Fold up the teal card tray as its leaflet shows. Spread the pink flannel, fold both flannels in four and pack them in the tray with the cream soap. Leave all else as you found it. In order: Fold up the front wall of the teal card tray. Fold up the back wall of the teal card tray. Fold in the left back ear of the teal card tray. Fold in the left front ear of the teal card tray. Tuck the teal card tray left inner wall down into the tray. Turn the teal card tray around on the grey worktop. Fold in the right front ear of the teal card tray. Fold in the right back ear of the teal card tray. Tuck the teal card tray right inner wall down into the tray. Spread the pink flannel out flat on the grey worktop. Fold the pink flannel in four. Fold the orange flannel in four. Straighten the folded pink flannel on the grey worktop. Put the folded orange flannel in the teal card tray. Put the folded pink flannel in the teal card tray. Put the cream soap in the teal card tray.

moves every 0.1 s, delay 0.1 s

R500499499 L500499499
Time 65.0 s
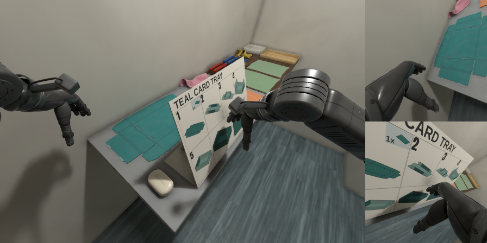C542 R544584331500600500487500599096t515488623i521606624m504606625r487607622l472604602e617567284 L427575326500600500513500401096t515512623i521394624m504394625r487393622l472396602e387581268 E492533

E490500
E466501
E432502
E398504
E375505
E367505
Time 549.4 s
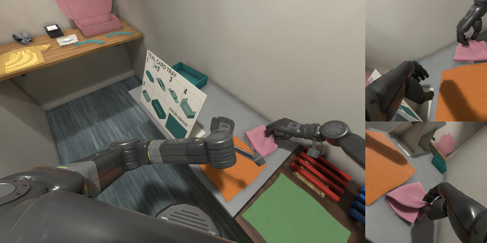C553 R602648341494598520427482567003t515541622i520560625m504560625r487555622l473557610e627583244 L537623327502596528462527411040t515481624i521426625m504425625r487425621l473424609e453613303 E514552

hold
hold
R498494499499501500500
R497489499498503500500e504490499
R497483498498506500500
R496478498497508500500
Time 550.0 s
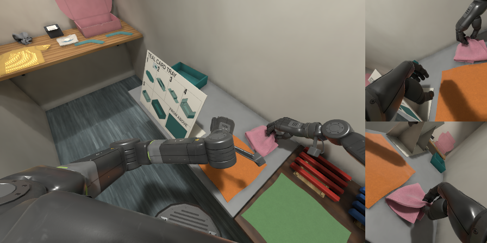C553 R602646341495598518429483569003t515541622i520560625m504560625r487555622l473556610e627582244 L537623327502596528462527411040t515481624i521426625m504425625r487425621l473424609e453613303 E514552

R495475497496508501500
R495473498497508501500
R495474497497509501500
R495472497498510502500t504528486
R494470497499511502500
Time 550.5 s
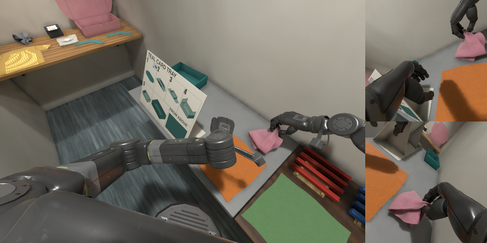C553 R600634340496599514441486579003t515541622i520560625m504560625r487555622l473556610e631575241 L537624327502596528462527411040t515481624i521426625m504425625r487425621l473424609e453613303 E514552

R494470496499511502500
R492469496499511502500i500482493r500499500
R493469497499511502500m500490496
R493473497499509501500
R495480498499507501500m500489496e502490499
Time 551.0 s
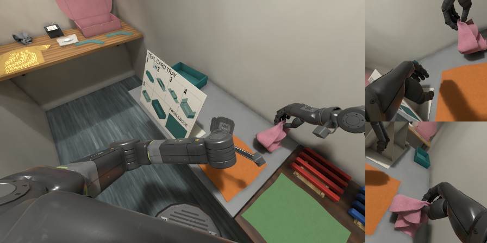C553 R598620338495599514457485589003t515542622i523559625m504560625r487555622l473556610e633568237 L537624327502596528462527411040t515481624i521426625m504425625r487425621l473424609e453613303 E514552

R496489498i497482493
Rr500499500
R499498499l499499500
Rt505529485i499481492
hold
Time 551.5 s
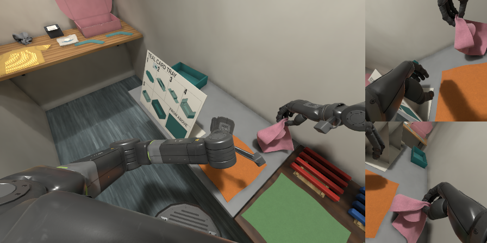C553 R597616338494599513461486591003t514541623i521559625m504560625r487554622l472556610e634566237 L537624327502596528462527411040t515481624i521426625m504425625r487425621l473424609e453613303 E514552

hold
hold
hold
hold
hold
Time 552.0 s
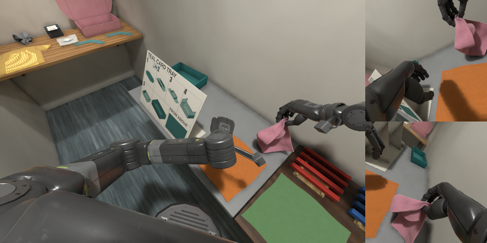C553 R597616338494599513461486591003t515541623i524559625m504560625r487554622l472555610e634566237 L537624327502596528462527411040t515481624i521426625m504425625r487425621l473424609e453613303 E514552

hold
hold
hold
hold
hold
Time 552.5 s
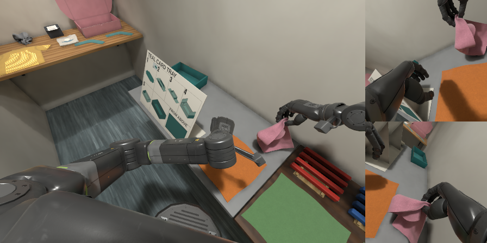C553 R597616338494599513461486591003t515541623i524559625m504560625r487554622l472555610e634566237 L537624327502596528462527411040t515481624i521426625m504425625r487425621l473424609e453613303 E514552

hold
hold
hold
hold
hold
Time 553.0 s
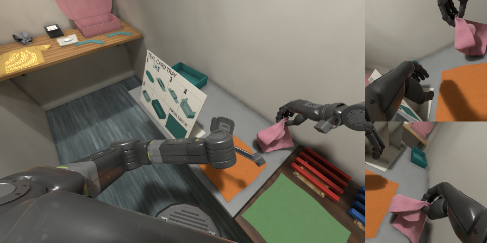C553 R597616338494599513461486591003t515541623i524559625m504560625r487554622l472555610e634566237 L537624327502596528462527411040t515481624i521426625m504425625r487425621l473424609e453613303 E514552

hold
hold
hold
hold
hold
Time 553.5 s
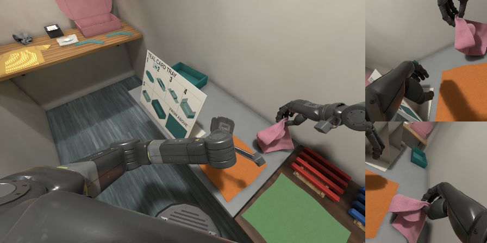C553 R597616338494599513461486591003t515541623i524559625m504560625r487554622l472555610e634566237 L537624327502596528462527411040t515481624i521426625m504425625r487425621l473424609e453613303 E514552

hold
hold
hold
hold
hold
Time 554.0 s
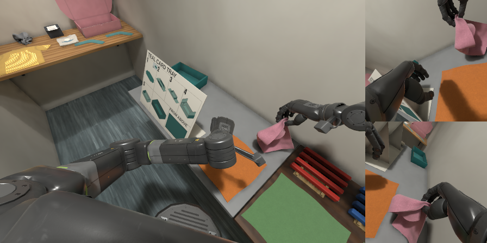C553 R597616338494599513461486591003t515541623i524559625m504560625r487554622l472555610e634566237 L537624327502596528462527411040t515481624i521426625m504425625r487425621l473424609e453613303 E514552

R495501505499499500500
R491504510499498499500
R486508518498497499500
R484511522497496498500
R483513524497496499500
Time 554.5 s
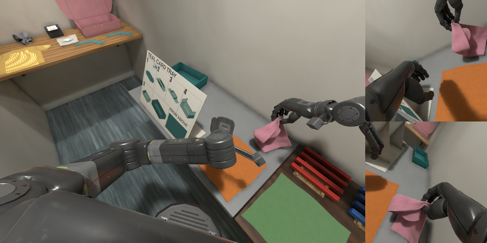C553 R593618343495599511458488590003t515541623i524559625m504560625r487554622l472555610e632567242 L537624327502596528462527411040t515481624i521426625m504425625r487425621l473424609e453613303 E514552

R484514524498495498500
R485516523498495498500
R485517523497495498500
R485519523496496498500
R486520523496496497500
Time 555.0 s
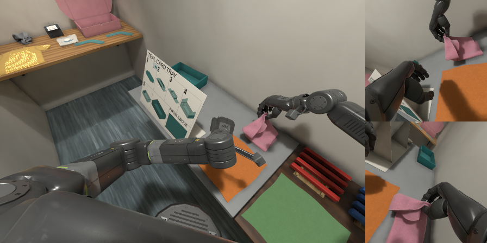C553 R586627354497600505450494587003t516541623i524559625m504560625r487554622l472555610e626573256 L537624327502596528462527411040t515481624i521426625m504425625r487425621l473424609e453613303 E514552

R487521522497496497500r500499500
R489521520497496497500
R490521517497496497500
R491520514497497497500
R492519513497498498500
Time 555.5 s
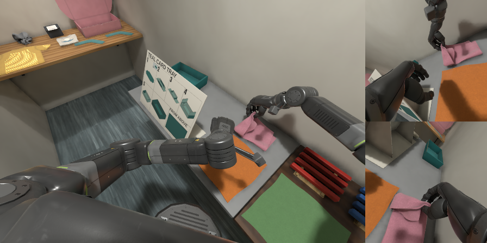C553 R581638364501600499445501583003t516541623i524559625m504560625r487553622l472555610e616578270 L537624327502596528462527411040t515481624i521426625m504425625r487425621l473424609e453613303 E514552

R492519512497498498500
R494515509497498498500m501489496e484502516
R495511505498499498500
R498505502
R499501500500500499500
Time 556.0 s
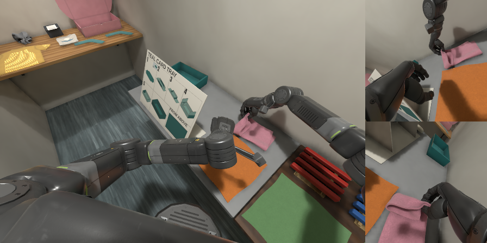C553 R579645368504600494442507582003t516541623i524558625m504559625r487553622l472555610e608580278 L537623327502596528462527411040t515481624i521426625m504425625r487425621l473424609e454613302 E514552

hold
hold
R498499499
hold
hold
hold
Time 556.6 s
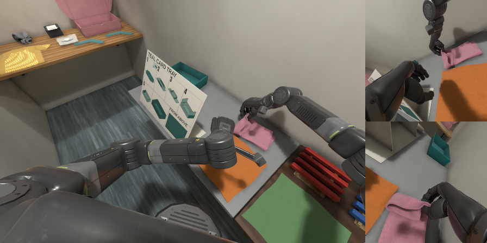C553 R579646368504600495442507582003t516541623i524558625m504559625r487553622l472555610e607580278 L537623327502596528462527411040t515481624i521426625m504425625r487425621l473424609e454613303 E514552

R498499502501500501500
R497499505503500502500
R496500509505500504500
R495500511507501505500
R495501512508501505500
R495502512509501505500m500489495
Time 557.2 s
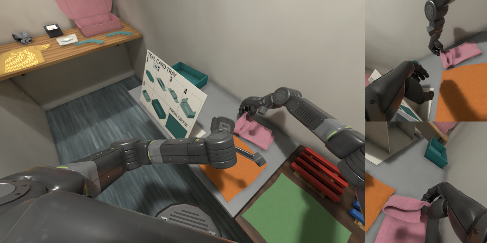C553 R578646372499600500443499582003t516541623i524559625m504559626r487553622l472555610e606582279 L537623327502596528462527411040t515481624i521426625m504425625r487425621l473424609e454613303 E514552

R496503512509501505500
R496503512509501506500
R497504512508501506500
R498505512509501506500l500499500
R497506512509501505500
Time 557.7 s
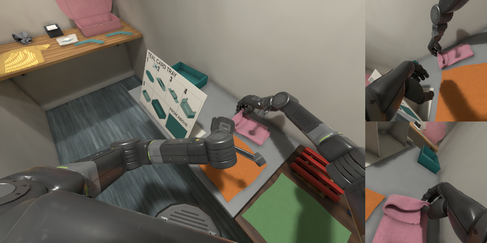C553 R576648379490598515445482582003t516541623i524559625m504560626r487553622l472555610e602588278 L537623327502596528462527411040t515481624i521426625m504425625r487425621l473424609e454613303 E514552

R497507511509501505500
R497506509508501505500
R499505505506501504500
R499502503
hold
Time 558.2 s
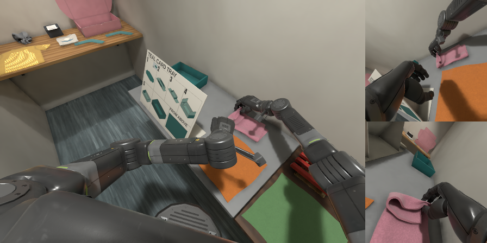C553 R575652384482594528448467579002t516542623i524559625m504560626r487553622l472554610e596594279 L537623327502596528462527411040t515481624i521426625m504425625r487425621l473424609e454613302 E514552

hold
hold
R498498500i496481492
R497498501t502520491i496486495m500491496r500501500l500502500
R496497502t500504498i497495498m500497498r500505500l500506500
R496497502t499493501i498500499m500500499r500507500
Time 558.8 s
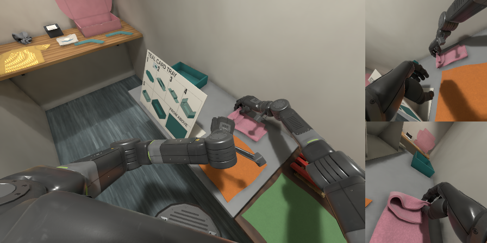C553 R575652385481594528449466579003t516542623i523560626m504560626r487554622l472555610e595594279 L537623327502596528462527411040t515481624i521426625m504425625r487425621l473424609e454613303 E514552

R497497502t500487502i499505500m501504500r501509499l500508500
R497498502t500490502i499501500m501501500r500504500l500504500
R497497503t500487501i499507500m500506500r500507500l500508500
R496496503t500497500i500502500m500502500r500503500l500504500
R496496502t500495500i500507500m500507500r500507500l500508500
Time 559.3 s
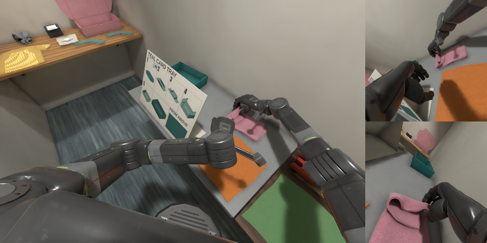C553 R574651386481594528449466579019t515529625i521563625m504563626r487563622l472564610e593593281 L537623327502596528462527411040t515481624i521426625m504425625r487425621l473424609e454613303 E514552

R496496502t500501500i500502500m500502500r500503500l500503500
R497496502t500494500i500506500m500507500r500507500l500507500
R496494503t500499500i500501500m500501500r500502500l500501500
R496493503501500500500t500494500i500506500m500506500r500506500l500506500
R495490503502500501500t500499500i500501500m500501500r500501500l500501500
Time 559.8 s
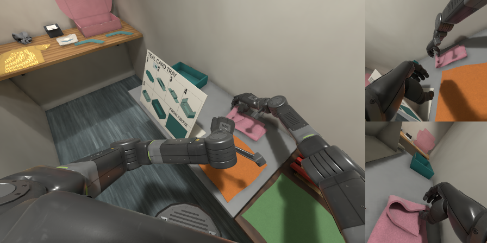C553 R572650388481594528449466579032t515523625i521570625m504571626r487571622l472573610e592592282 L537623327502596528462527411040t515481624i521426625m504425625r487425621l473424609e454613303 E514552

R496489501503500501500t500494500i500505500m500505500r500505500l500506500
R496487500502500502500
R497488499
R497487499
R498488498
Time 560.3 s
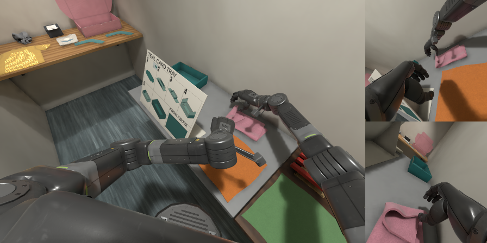C553 R571645389479593531449463578043t515518625i521575626m504575626r487576622l472579610e594592282 L537623327502596528462527411040t515481624i521426625m504425625r487425621l473424609e454613303 E514552

R498488498
R499489498
R498489497
hold
R499496498
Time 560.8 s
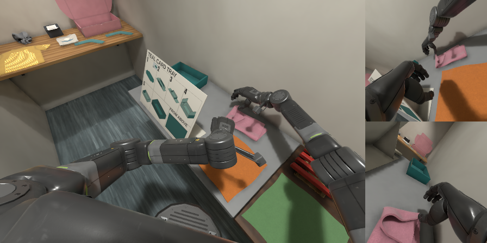C553 R570640389479593531449463578043t515517625i521576626m504576626r487576622l472579610e597591280 L537623327502596528462527411040t515481624i521426625m504425625r487425621l473424609e454613303 E514552

hold
hold
R504494492501499500500t500501500l500499500e511497493
R509491483501498500500t500502500i500499500m500499500r500499500l500498500
R517488470502497501500
R520488462502497502500r500498500
